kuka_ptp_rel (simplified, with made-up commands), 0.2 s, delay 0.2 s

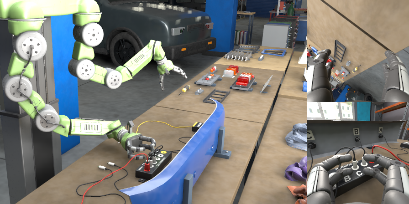R joints -50 -20 42 56 65 91 -15, 519 -55 69, 89 -45 -7, -45 -89 -2, 24, tips 18 -20 130, 18 20 131, -18 20 131, -18 -20 131. L joints 60 -14 68 69 146 106 115, 351 664 177, 28 50 -82, -80 -35 -49, 126, tips 18 74 147, 18 -74 147, -18 -74 147, -18 74 147. Torso joints 747. Base. Camera 1043 -1250 705, -37 88 -31, 92 40 2

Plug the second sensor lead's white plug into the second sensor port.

R: PTP_REL {A1 1.51, A2 -12.26, A3 7.64, A4 11.11, A5 14.87, A6 -1.71, A7 -11.72}
R: GRIP(23.4)
L: PTP_REL {A1 0.01, A2 0.10, A3 -0.06, A4 -0.10, A5 0.02, A6 -0.04, A7 0.02}
